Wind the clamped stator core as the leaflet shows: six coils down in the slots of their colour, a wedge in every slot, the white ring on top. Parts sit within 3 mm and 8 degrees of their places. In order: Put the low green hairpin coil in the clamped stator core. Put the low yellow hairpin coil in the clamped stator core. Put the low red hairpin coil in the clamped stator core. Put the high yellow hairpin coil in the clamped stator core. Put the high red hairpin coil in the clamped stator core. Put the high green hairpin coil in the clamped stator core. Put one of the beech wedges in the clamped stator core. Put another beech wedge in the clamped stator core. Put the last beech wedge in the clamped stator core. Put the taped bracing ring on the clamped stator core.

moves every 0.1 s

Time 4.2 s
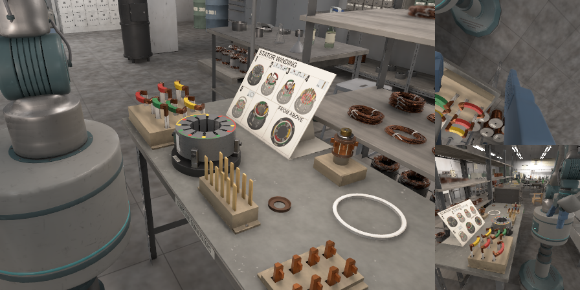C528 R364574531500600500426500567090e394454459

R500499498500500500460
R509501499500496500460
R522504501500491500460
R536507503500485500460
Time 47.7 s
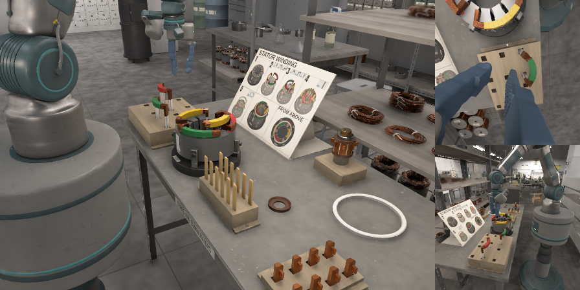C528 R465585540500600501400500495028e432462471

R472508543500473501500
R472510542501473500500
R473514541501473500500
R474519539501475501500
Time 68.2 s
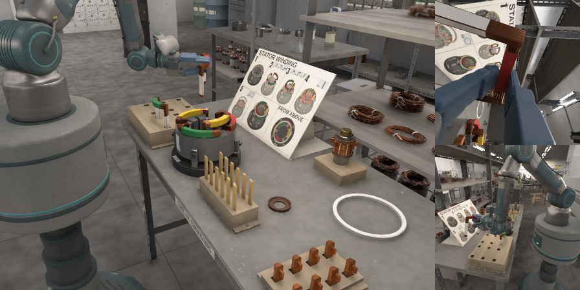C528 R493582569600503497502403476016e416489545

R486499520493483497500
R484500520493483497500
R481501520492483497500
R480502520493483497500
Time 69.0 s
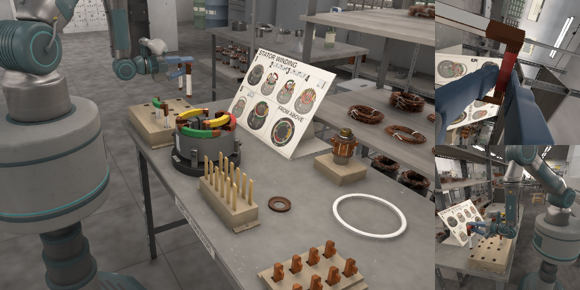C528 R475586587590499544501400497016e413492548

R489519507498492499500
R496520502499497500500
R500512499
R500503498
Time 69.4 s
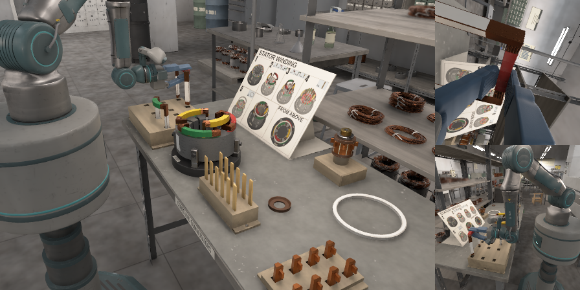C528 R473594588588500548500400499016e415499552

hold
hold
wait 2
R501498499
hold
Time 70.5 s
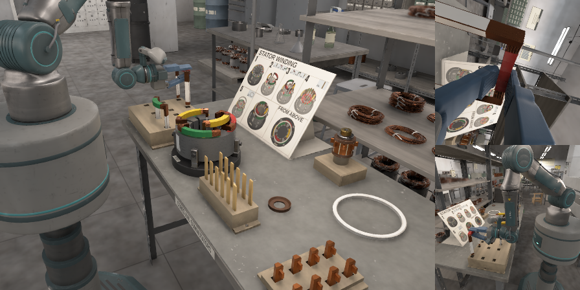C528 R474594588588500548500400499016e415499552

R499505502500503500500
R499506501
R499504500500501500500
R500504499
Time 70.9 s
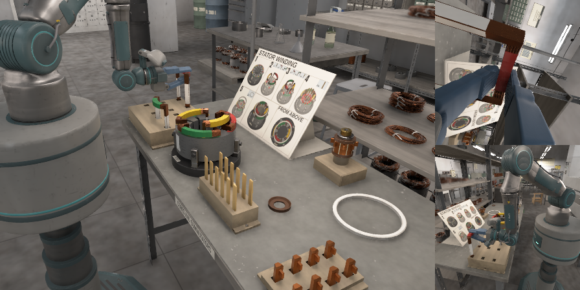C528 R474596589589500545500400500016e414502554

R500504498
hold
hold
hold
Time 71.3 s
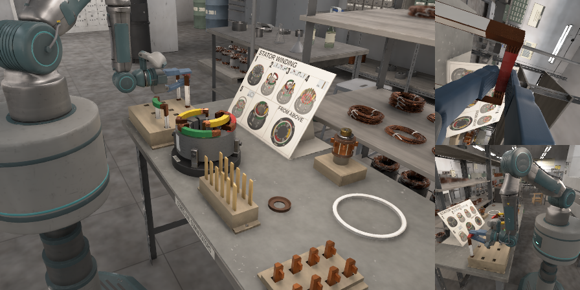C528 R474598589589500545500400500016e414503555

R500505499
R500512499
R500516499
R500515499
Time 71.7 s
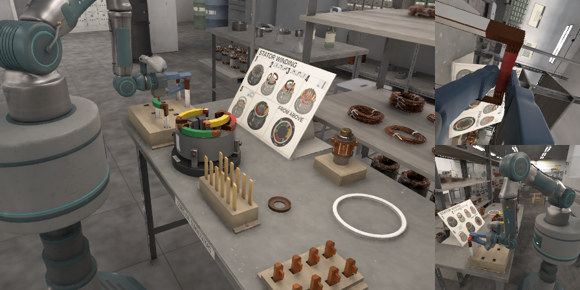C528 R474603589589500545500400500016e415508557

R500514498
R500513498
R500508499
hold
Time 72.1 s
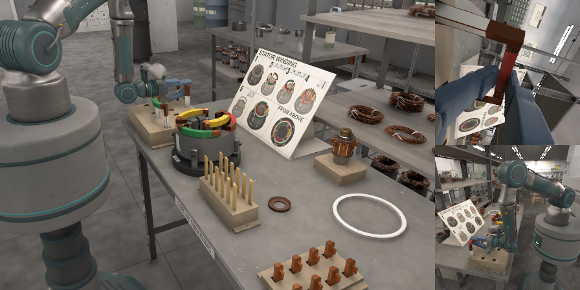C528 R474609589589500545500400500016e416514559

hold
R500498498500500500514
R500498498500500500512
hold
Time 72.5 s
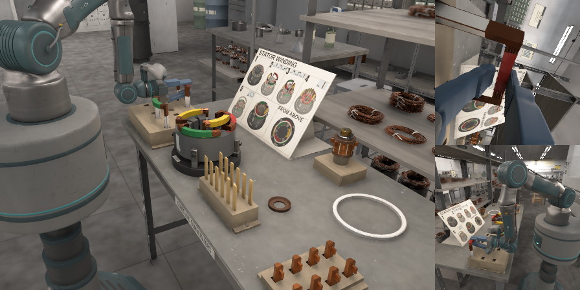C528 R474608589589500545500400500027e416514559

hold
R500499499500500501500
R497498498498500505500
R494497496496500509500
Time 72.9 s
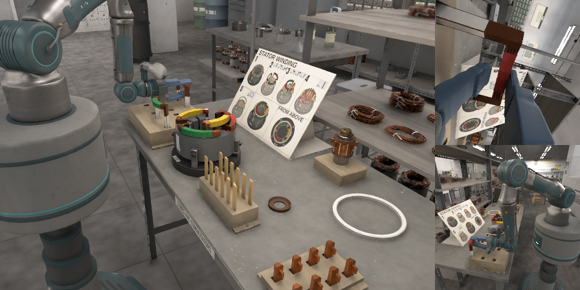C528 R473608589589503545503400501028e415512559

R486497491494500511500
R480498487493500512500
R477498487493500513500
R480499488494500512500
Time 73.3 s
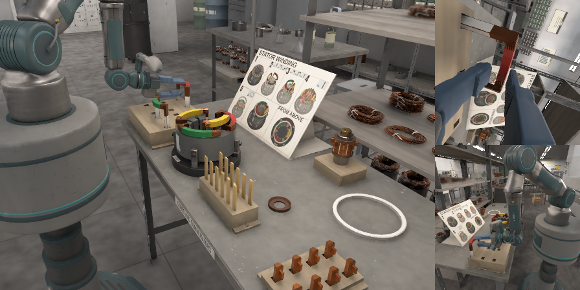C528 R465608585587523544520403510028e409498554

R488499492496500507500
hold
hold
hold
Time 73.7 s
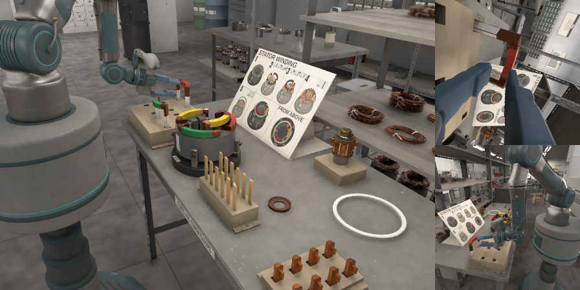C528 R462608584585530544526405514028e406494552

R499489498
R498481497501502501500
R499480496503509501500
R500484496506516502500
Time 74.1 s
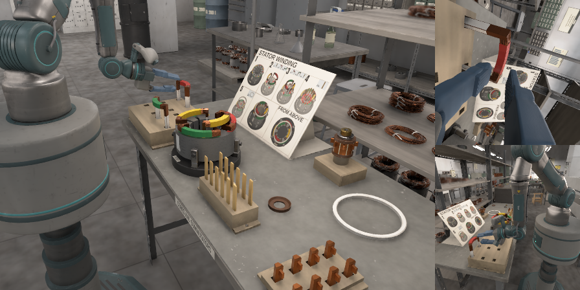C528 R462602583587530539528405510028e403489549

R500487497508520502500
R501489496509521503500
R501489495509522503500
R501490495510522503500
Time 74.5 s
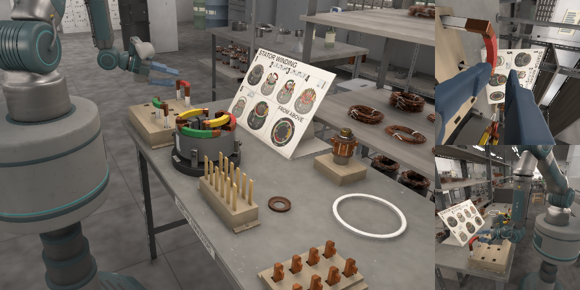C528 R462598582594530515532406489028e397486549

R500491496510521503500
R500492496510520503500
R500492496511521503500
R500493496511521503500
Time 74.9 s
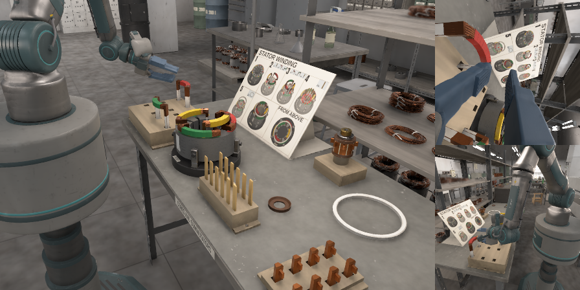C528 R462595580594534491529411464028e395486548

R500494496511520504500
R501494496512520504500
R501495497512521503500
R500496497512521503500
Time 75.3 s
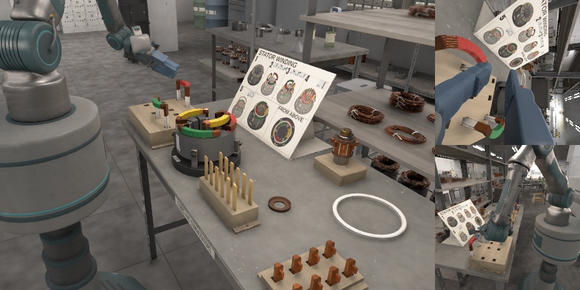C528 R462593579585542469518421442028e397485548

R500496497513520503500
R501496497514520503500
R501497498514521503500
R501498499514522503500
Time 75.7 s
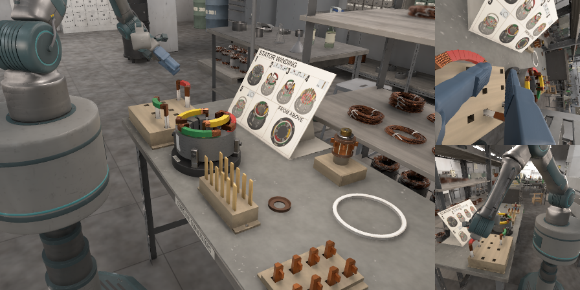C528 R462592579571553455501435424028e401485547

R501499499515522503500
R501500499515521503500
R501500499516521503500
R501501500516522503500
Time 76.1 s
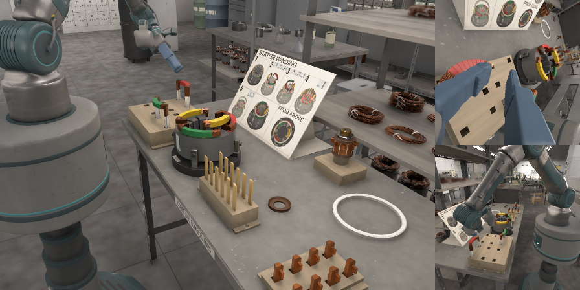C528 R463592579553567448476453415028e406485545

R501501501517523503500
R501502501517523503500
R502503501517523503500
R502504502518523504500
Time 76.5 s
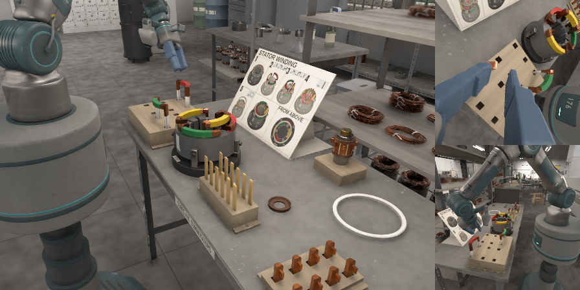C528 R463593580532582452448473419028e412483541

R503504503518524504500
R503504503518524503500
R504506504519524503500
R504507504519524504500
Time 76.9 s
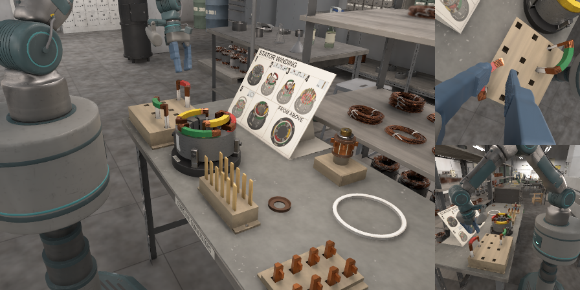C528 R465596582514594468422490438028e418480535

R504507504519524504500
R505507505519524504500
R505507504518522504500
R505506504516519503500
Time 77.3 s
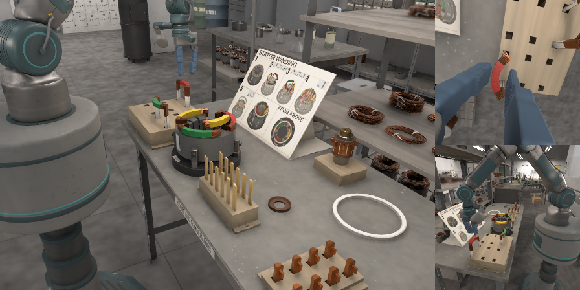C528 R467600585501600492406498467028e423476528

R503503502510512502500
R500500500
hold
hold
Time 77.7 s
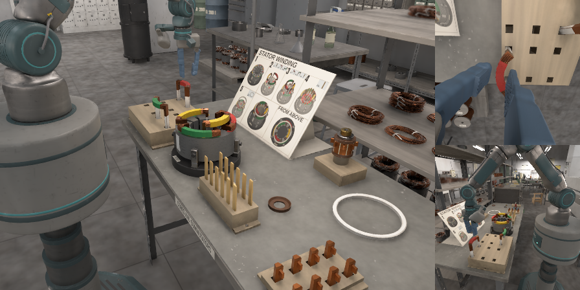C528 R468601586499600501403499478028e424475526

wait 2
R499499499
R498499500
hold
R499499499
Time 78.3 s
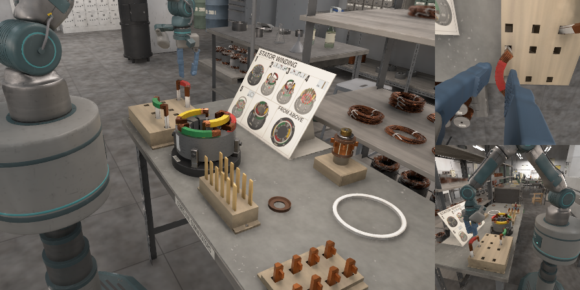C528 R467601586499600501403499477028e424475526

hold
hold
R500508500
R500517501
R501522501
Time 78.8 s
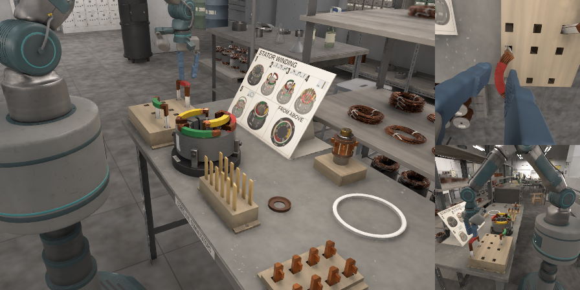C528 R467605586499600501403499477028e425477528

R501521500
R501519499
R500515499
R500508499
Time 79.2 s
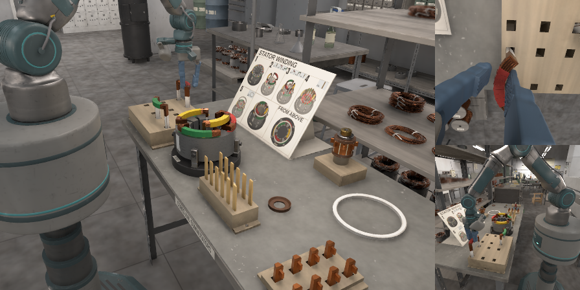C528 R468614586499600501403499477028e428482531

hold
hold
R499499499501499499472
hold
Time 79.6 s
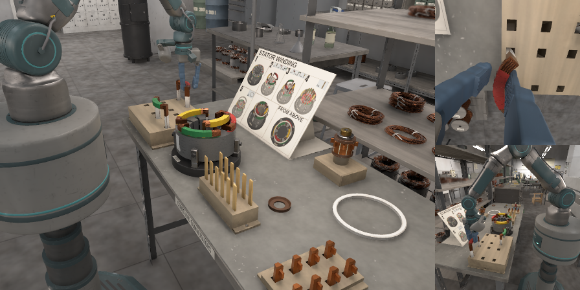C528 R468615586499600501403500477028e428482531

R500498500500500500500
hold
R500496499
R499485498
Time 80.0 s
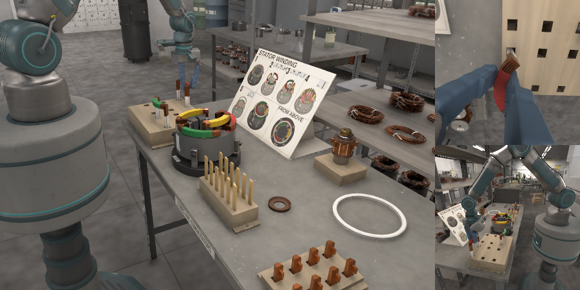C528 R468614587499600501403500477019e428482531

R499471499
R499458499
R500452498500502500500
R501452490500510500500
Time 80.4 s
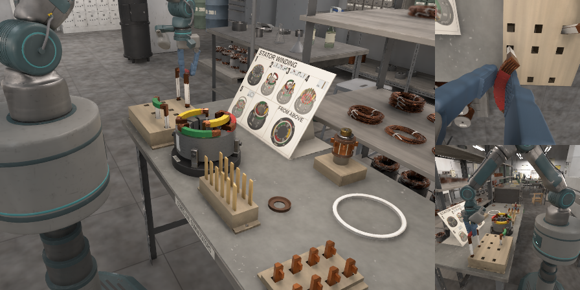C528 R468599586500600501402500478019e424474525

R502457481500520501500
R504463470500532501500
R505468463500540500500
R505473460499543500500
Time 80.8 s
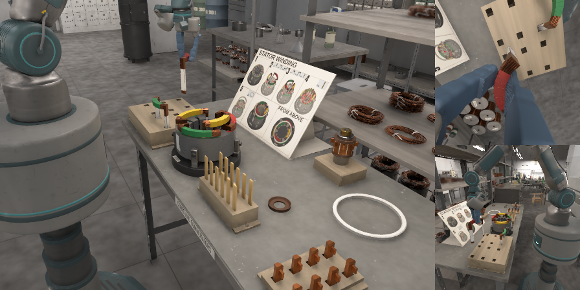C528 R470583575500600502402500522019e419464513

R505477460499543500500
R505480461499544500500
R505481460499544500500
R505483460500543500500
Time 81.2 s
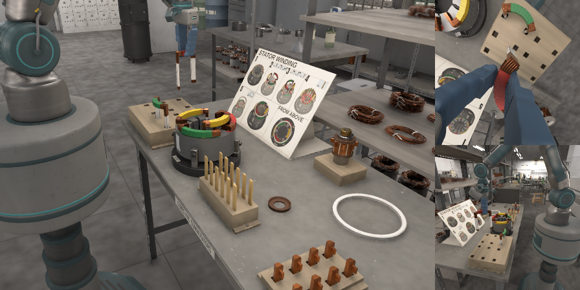C528 R472575558500600501437500578018e414458501

R504484460500543500500
R504485460499544500500
R505486461499544500500
R505487461500544500500
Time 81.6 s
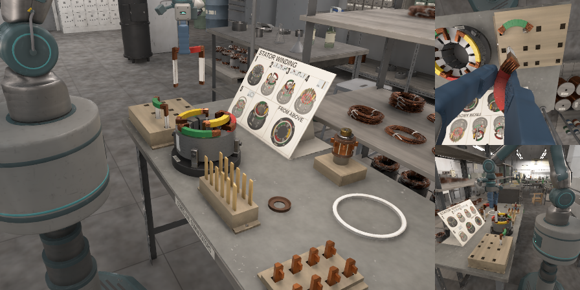C528 R474569540500600501498499600018e409453491

R504488460500543500500
R504489460499543500500
R505491461499544500500
R505494461499544500500
